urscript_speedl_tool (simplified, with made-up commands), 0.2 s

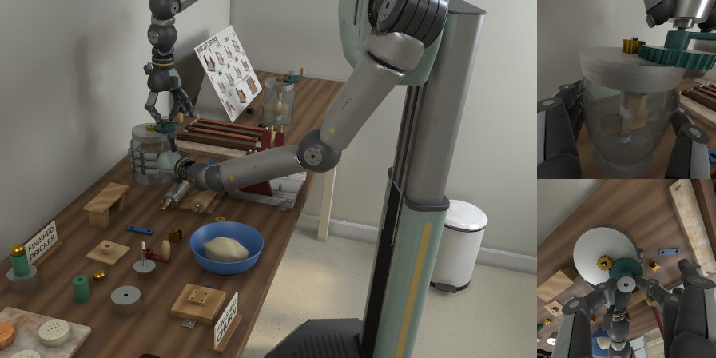R -259 597 1469, 0 100 1, 71 -1 71, 21, tips 0 -20 145, 23 79 145, 0 18 146, -23 78 145. L -293 706 1455, -68 9 73, 73 -1 69, 114, tips 0 67 146, 23 -64 147, 0 -64 147, -23 -64 147. Base. Camera 792, 3 47 88, 100 -6 0

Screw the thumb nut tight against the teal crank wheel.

right: speedl(in_tool([0.000, 0.000, 0.000, 0.00, 0.00, 0.00]), a=5)
right: rq_move(211)
right: set_thumb([0.000, 0.000, 0.000])
right: set_index([0.000, 0.000, 0.000])
right: set_middle([0.000, 0.006, -0.004])
right: set_ring([0.000, 0.000, 0.000])
left: speedl(in_tool([0.000, 0.000, 0.000, 0.00, 0.00, 0.00]), a=5)
left: rq_move(54)
left: set_thumb([0.000, 0.000, 0.000])
left: set_index([0.000, 0.000, 0.000])
left: set_middle([0.000, 0.000, 0.000])
left: set_ring([0.000, 0.000, 0.000])
set_base([0.000, 0.000, 0.00])
